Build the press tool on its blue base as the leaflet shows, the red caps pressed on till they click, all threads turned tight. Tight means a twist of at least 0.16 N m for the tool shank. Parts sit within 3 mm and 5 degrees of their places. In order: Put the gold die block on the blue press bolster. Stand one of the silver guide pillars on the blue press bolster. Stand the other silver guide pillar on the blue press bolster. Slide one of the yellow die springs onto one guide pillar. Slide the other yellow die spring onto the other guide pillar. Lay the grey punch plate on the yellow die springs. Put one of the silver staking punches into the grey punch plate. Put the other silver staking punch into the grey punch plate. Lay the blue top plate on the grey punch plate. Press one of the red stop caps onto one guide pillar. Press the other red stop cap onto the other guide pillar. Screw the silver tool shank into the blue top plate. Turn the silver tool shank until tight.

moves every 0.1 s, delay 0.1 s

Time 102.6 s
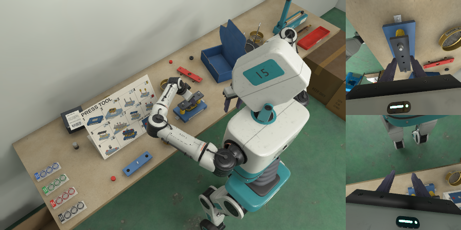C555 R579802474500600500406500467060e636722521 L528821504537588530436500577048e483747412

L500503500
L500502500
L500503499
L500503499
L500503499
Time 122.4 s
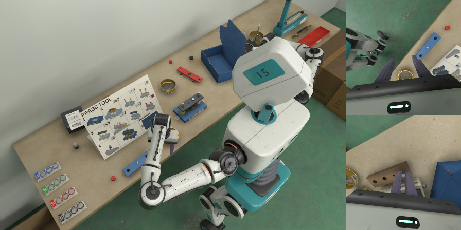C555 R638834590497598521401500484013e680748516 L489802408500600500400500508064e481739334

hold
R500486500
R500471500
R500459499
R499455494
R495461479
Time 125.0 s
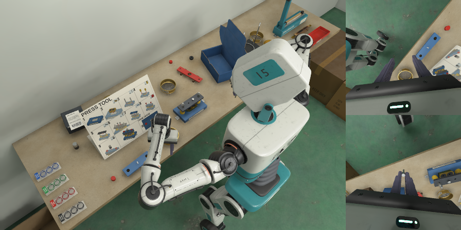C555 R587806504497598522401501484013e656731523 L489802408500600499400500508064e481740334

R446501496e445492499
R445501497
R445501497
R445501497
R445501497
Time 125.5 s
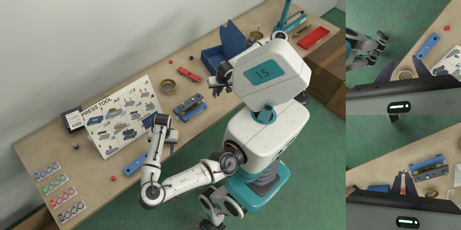C555 R558806503497598521401501484013e626728522 L489802408500600500400500508064e481740334

R446501497
R447502497
R452505498
R460509498
R476513498
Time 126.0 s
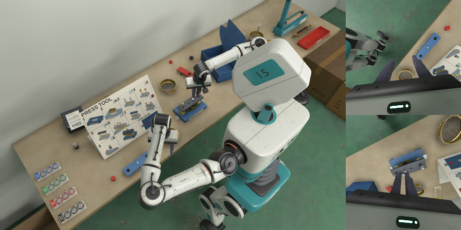C555 R528808502497598521401501484013e598732512 L489802408500600500400500508064e481740334

R491515499
R498511500
R499506500
R500503500
hold
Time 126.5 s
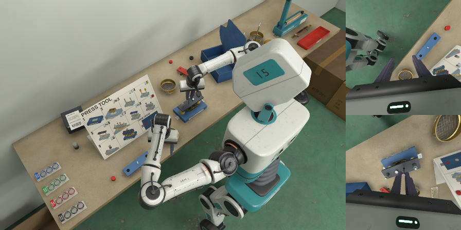C555 R524812501496598521401500484013e596734511 L489802408500600500400500508064e481740334

hold
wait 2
R499502499
R499504499499500499500
R499505499
R499505500
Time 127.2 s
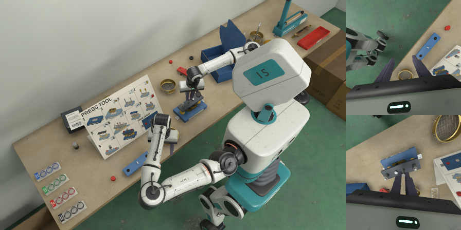C555 R523814501497598520401500484013e596735511 L489802408500600500400500508064e481740334

R500505500
R500505500
R500505500
R500505499
R500505499
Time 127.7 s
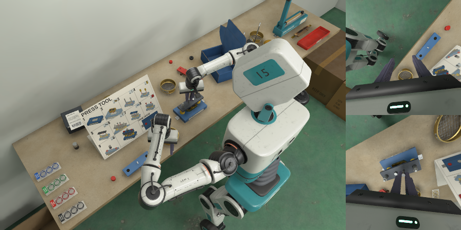C555 R523816501497598521401501484013e595737511 L489802408500600500400500508064e481740334

R500505499e499499499
R500506499
R500505499
R500505499
R500505499
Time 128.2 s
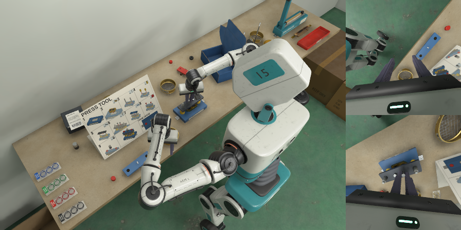C555 R523819501497598521401501484013e595737511 L489802408500600500400500508064e481740334

R500505499
R500505499
R500505499
R500505499
R500504499
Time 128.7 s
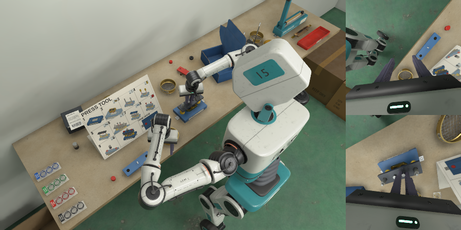C555 R523822501497598521401501484013e594739511 L489802408500600500400500508064e481740334

hold
hold
R500500500500500500500
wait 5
R500500499500500500511
hold
hold
hold
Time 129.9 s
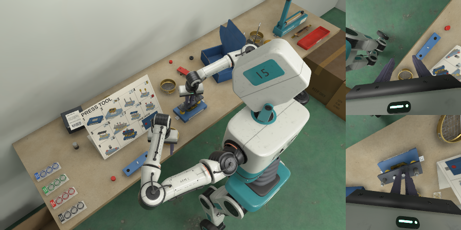C555 R523822501497598521401500484013e594739511 L489802408500600500400500508064e481740334

hold
hold
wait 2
R500486501 L488506501500507500500
R504473501499500500504 L476512502500513500503
R519473503498500500500 L469515502500516500500
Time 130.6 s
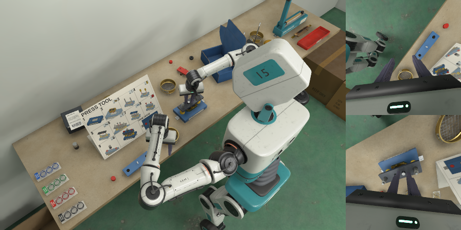C555 R523818501497598521401500483024e595738511 L486804409500600500401501515064e481740334

R537479506498500499509 L467515503500518501500
R547486508497500499500 L467515504500518501500
R552492507496500499513 L467515503501518501500
R553495507496500499500 L467516503501518501500
R553495508496501499505 L467515503500518501503
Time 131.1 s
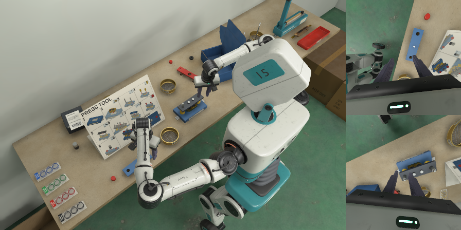C555 R546809504497599515401500483038e614731520 L468812410501600500412501547067e480742336

R554495508496501498500 L471515503500519501500
R554495508496500498505e555499505 L476517503501518501500
R554495507496500498500 L483525502501514501500
R554495507496500498505 L489532501500510501500
R554495508496500498500 L494529501500506501500
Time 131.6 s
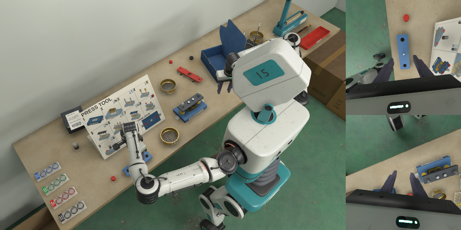C555 R579806509498600508401499484053e652733524 L454826412501600500432501573070e477743342

R554494508496500499505 L498521500
R553494508496500499500 L500511499
R550495507496500498500 L500503500
R543496506497500498500
R533497505498500498500
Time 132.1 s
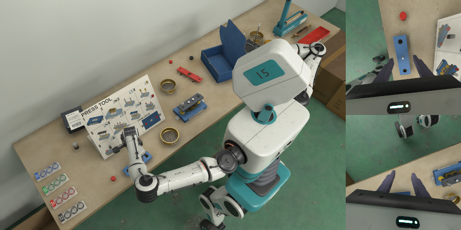C555 R606803513498600501401499484058e682742514 L453832412500600500433500574070e476744343

R518499503
R505500501499500499503
hold
hold
hold
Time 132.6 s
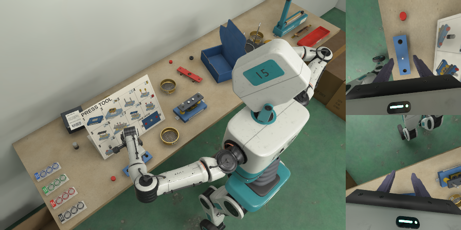C555 R610802513500600499401499483058e685743512 L453831412500600500433500574070e476744343

hold
hold
hold
L501507500
L501514499
L501518499
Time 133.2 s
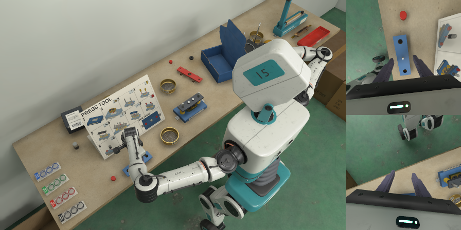C555 R610802513500600499401500484061e685743512 L454834412500600500433500574070e476745343

L501518500
L501516500
L500512499
L500507500
hold
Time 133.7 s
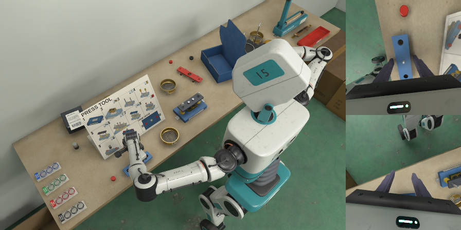C555 R610802513500600500401500484061e685743512 L454842411500600500433500574070e476747345

L500500500
L500499500500500499460
L500499500500500499460
L500500500500500500460
hold
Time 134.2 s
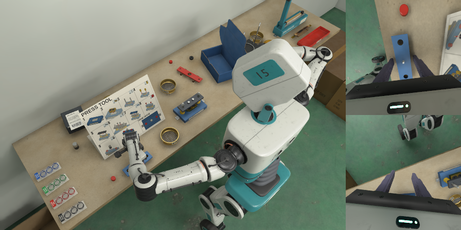C555 R610802513500600499401500484061e685743512 L454842412501600500433501574070e476747345

hold
L500500500500500500460
L500500500500500500490
L500500500500500500490
L500500500500500500490
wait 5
L500487500
L500472500
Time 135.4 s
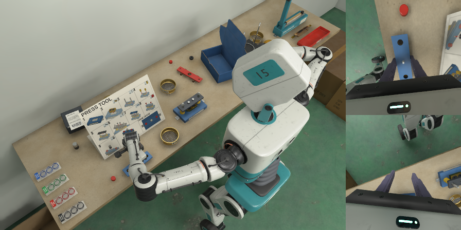C555 R610802513500600499401500484061e685743512 L454842412501600500433500574048e476747345

R501500500 L500456503
L504447505e503488495
L512451516e500485503
L520461527500501500500e496485515
L527473536e493485526
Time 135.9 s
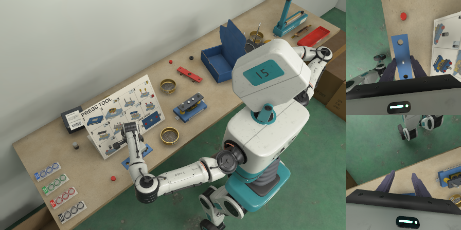C555 R610802513500600500401500484061e685743512 L456821414500600500433500574048e477742343

L531481540e493485532
L533487541e494486536
L532489541501501500500e496487538
L532490541e498487540
L532489541e500488541
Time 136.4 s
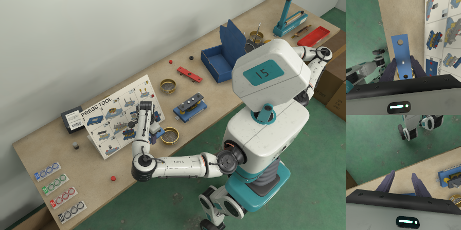C555 R610803513500600500401500484061e685743512 L473813435500600499434501575048e473735361

L533489541501501500500e503489543
L532490541e506490544
L532490540e508493543
L532489541e511493544
L532490541500501500500e515492544
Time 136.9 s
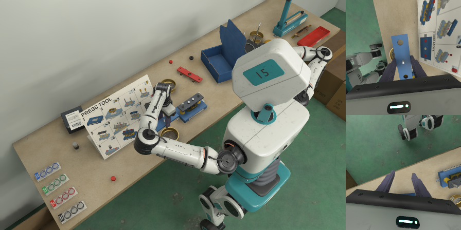C555 R610803513500600500401500484061e685743512 L493808460501600500434501576048e477728391

L532490541e518494543
L532490540e520496541
L532489540e523497541
L532490541501501500500e526498540
L532490541e529500538
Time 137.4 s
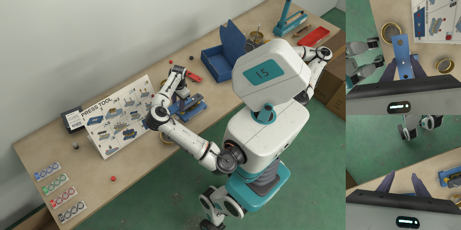C555 R610802513500600500401500484061e685743512 L511804483501600499435501576048e490727415

L532490541e532501536
L531493538e534504535
L523506529e526509526
L513519518501501501500e515513516
L504520507e505511507
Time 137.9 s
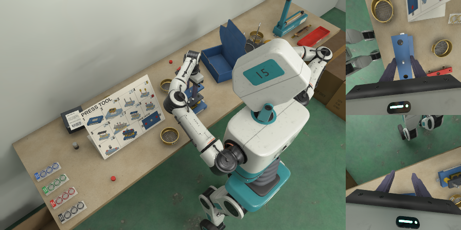C555 R610803513500600500401500484061e685743512 L526803502501600499436501577048e504730430

L500514501501500500500e499506501
L499507500e498502499
L499502499
hold
hold
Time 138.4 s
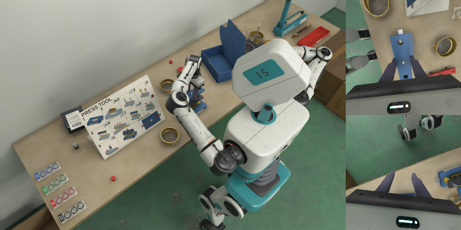C555 R610803513500600499401500484061e685743512 L527811504500600500436500577048e505733432

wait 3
L500499500
L500501500
L500502499
L501503499
L500503499
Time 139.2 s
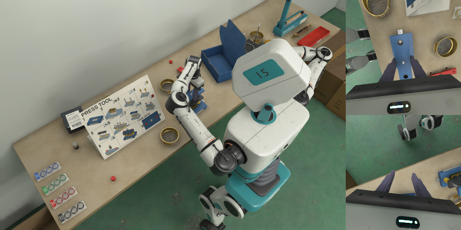C555 R610803513500600499401500484061e685743512 L527812504500600500436500577048e505734432

L500503500
L500503500
L500503500
L500502500
L500502500
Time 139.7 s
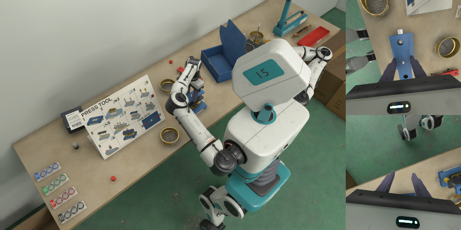C555 R610803513500600499401500484061e685743512 L527816504500600500436500577048e504736433

L501503499
L501503499
L500503499
L500503500
L500502500
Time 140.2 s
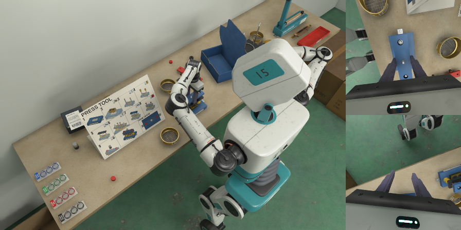C555 R610803513500600499401500484061e685743512 L527819503500600500436500577048e504738433

L500502500
L500503500
L500503500
L500501500
hold
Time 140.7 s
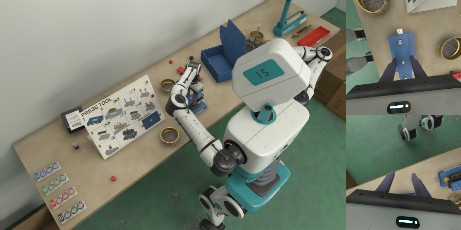C555 R610803513500600499401500484061e685743512 L527822504500600500436500577048e504740433

hold
hold
L500500500500500500516
hold
hold
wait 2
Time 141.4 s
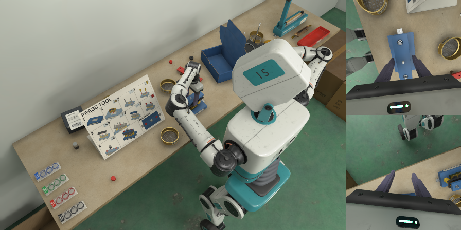C555 R610803513500600499401500484061e685743512 L527822504500600500436500577064e504740433

hold
L500487499
L499474498e499483495
L494468493
L488469486
L477482475
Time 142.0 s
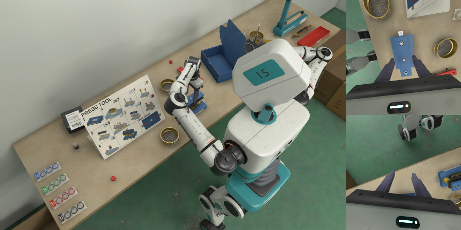C555 R610803513500600499401500484061e685743512 L524809500500600500436500577064e501732429

L468497466500500500497e469490467
L465503462
L466504462
L465505462
L465504462e478500462
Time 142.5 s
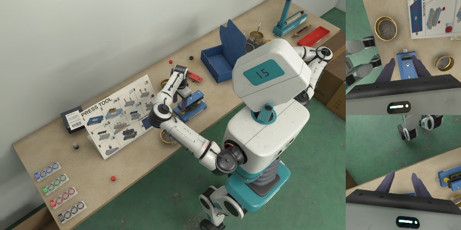C555 R610803513500600499401500484061e685743512 L507809483500600501436499577061e487729413

L465504462e482498462
L466504463
L466504463
L465504462499500500497
L465504462499500500497e491504460
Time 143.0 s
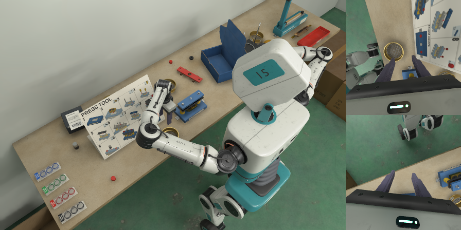C555 R610803513500600499401500484061e685743512 L488811462500600501436499577061e476731390

L465505462e494504461
L465504463e496506462
L465504462e498507463
L465504463e500507465
L465505463e501509468
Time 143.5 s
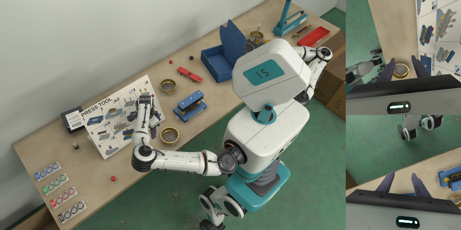C555 R610803513500600499401500484061e685743512 L466814439501600501436500577058e473735364

L465504463e503509467
L466504462e504508471
L465504462e505508473
L465504463500500501497e505507477
L466505463
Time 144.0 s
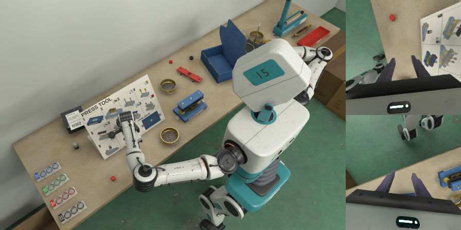C555 R610802513500600499401500484061e685743512 L449816420501600501436500577058e475739351

L465504463
L465504462
L466506463
L467512464
L470519468
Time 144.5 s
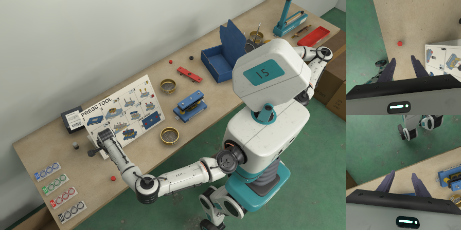C555 R610803513500600499401500484061e685743512 L430819399501600501436500577055e477743341

L482529481
L494535494e497505506
L499529500e497501507
L500519501e498502504
L500510501
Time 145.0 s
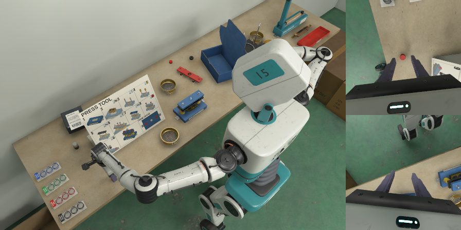C555 R610803513500600499401500484061e685743512 L423835392500600501436500577055e476747343

hold
hold
hold
hold
L502508499499501500489
L503515498
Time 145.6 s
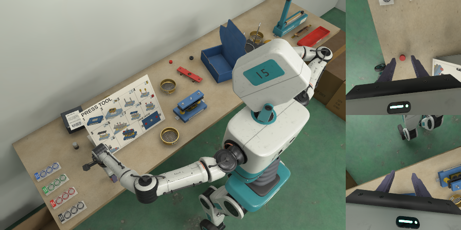C555 R610803513500600500401500484061e685743512 L423837392500600500437500577055e476747343

L502517499
L501514500
L500507500
L500502500
hold
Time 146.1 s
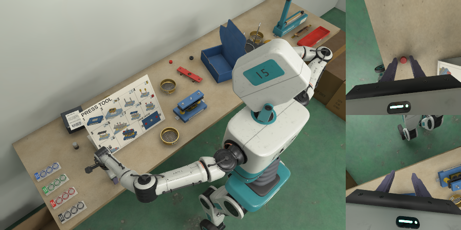C555 R610803513500600499401500484061e685743512 L424843392500600500437500578044e476749344

L500500500500500500460
L500500500500500500460
L500500500500500500476
hold
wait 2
L500486500
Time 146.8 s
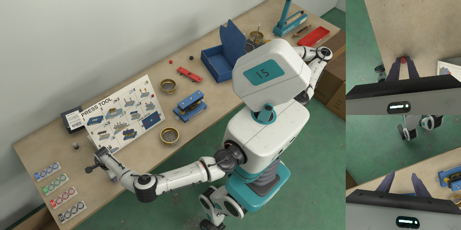C555 R610803513500600500401500484061e685743512 L424843392500600500437500578023e476749344

L500471500
L501459501
L504454504
L513458514
L523466525e501488501
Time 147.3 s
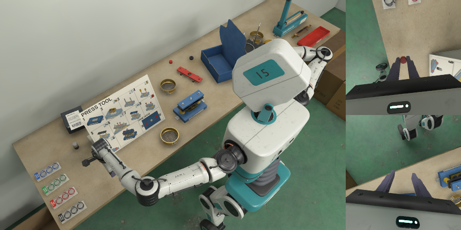C555 R610803513500600500401500484061e685743512 L426822395500600500437500578023e478745340

L530478534
L533488538
L535494539
L535495540
L536496540e495489521
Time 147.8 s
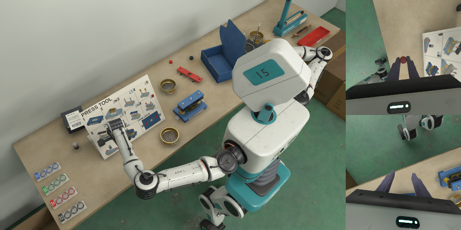C555 R610803513500600500401500484061e685743512 L445815415499600499437500578023e475740347

L535496540
L535495540
L535496540
L535496540e497491534
L535496540e499489535
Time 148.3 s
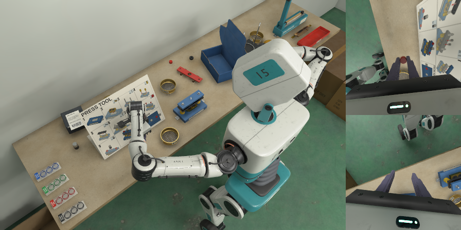C555 R610803513500600500401500484061e685743512 L462812435500600499437500578023e473736360

L535495540e501490537
L535495540e503492538
L535496540e505493539
L535496539e508493541
L535495539
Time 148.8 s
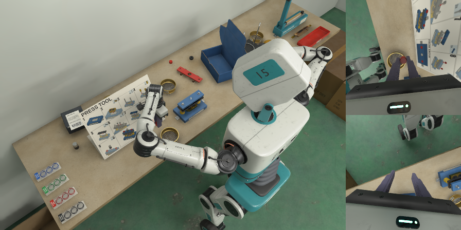C555 R610802513500600500401500484061e685743512 L482810457500600499437500578023e474731381

L535495540501499500500
L535496540
L535496540e519497541
L535496539e523495541
L534496539
